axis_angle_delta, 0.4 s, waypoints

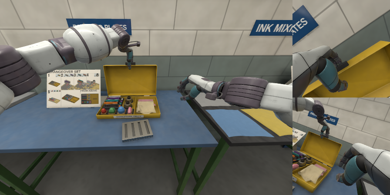R 731 -191 1064, 51 34 -79, 81 12 58, 25, tips 21 35 153, 30 81 154, 6 81 155. L 1054 127 1157, 30 1 -95, -95 -2 -30, 56, tips 21 -20 153, 30 -96 155, 6 -96 154. Base. Camera 258 0 1300, 88 0 -48, 0 -100 0

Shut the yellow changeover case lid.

right position: 0.0 0.0 0.0; gripper: 2.5; thumb: 0.0 0.0 0.0; index: 0.0 0.1 0.1; middle: 0.0 0.0 0.0
left position: -2.4 -0.1 0.5; rotation: -0.06 1.00 0.04 1.9; gripper: 5.6; thumb: 0.0 -0.1 0.0; index: 0.0 0.1 0.0; middle: 0.0 0.1 0.0
base: 0.0 0.0 0.0
